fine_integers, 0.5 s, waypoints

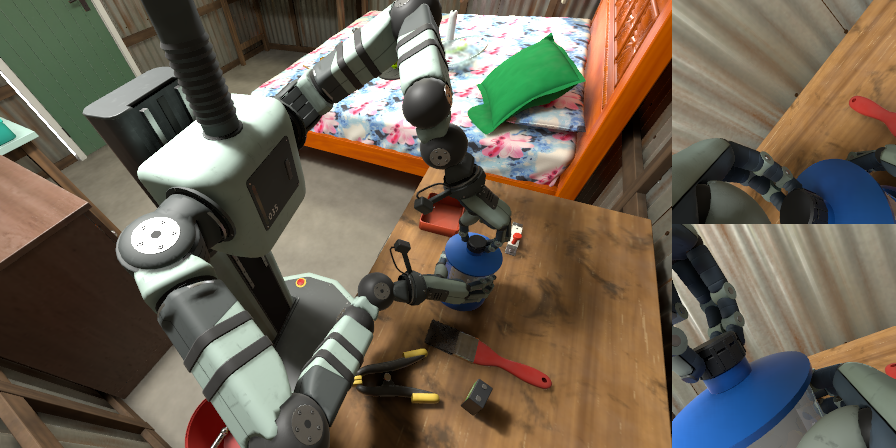R 504 43 859, 35 90 -25, 93 -36 0, 81, tips 13 -10 103, 18 88 104, 4 87 105, -10 86 102. L 507 50 936, 0 1 -100, -99 14 0, 27, tips 12 -18 104, 20 -58 106, 4 -56 105, -8 -35 47. Base. Camera 429 -348 1398, -31 59 -75, 93 37 -10
50375,4301,85856,-16899,-11613,-13159,8060,1273,-1010,10302,1812,8809,10410,375,8712,10539,-1029,8595,10194,50653,5043,93608,-20503,23648,144,2693,1234,-1750,10430,1989,-5797,10587,408,-5609,10521,-836,-3533,4735,0,0,0

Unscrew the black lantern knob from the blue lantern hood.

50375,4354,85613,-16930,-11577,-13082,6978,905,727,10513,1667,7438,10709,318,7523,10615,-1000,7717,10343,50637,4906,93549,-20473,23736,225,4233,1275,-986,10431,1991,-6705,10593,472,-6733,10497,-837,-3433,5175,2,-2,1
